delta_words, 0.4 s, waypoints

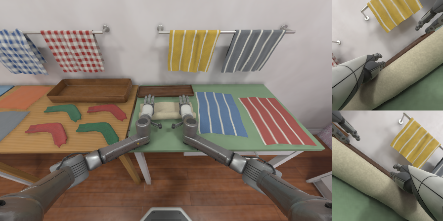R 109 632 595, 0 82 57, 0 -57 82, 40, tips 30 104 101, 29 155 105, 5 166 110, -19 157 105. L -101 631 595, 0 82 57, -1 57 -82, 41, tips 30 -103 102, 29 -155 105, 4 -166 110, -19 -157 105. Base. Head 0 46. Camera 1427, 0 72 70, 100 0 0

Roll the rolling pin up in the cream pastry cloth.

R right 1 down 1 away 21 tipaway 0 open 1t500500501i500500500m500500500r500500500 L away 22 tipaway 0 close 1t500499499i500499501m500500500r500500500 B500500500
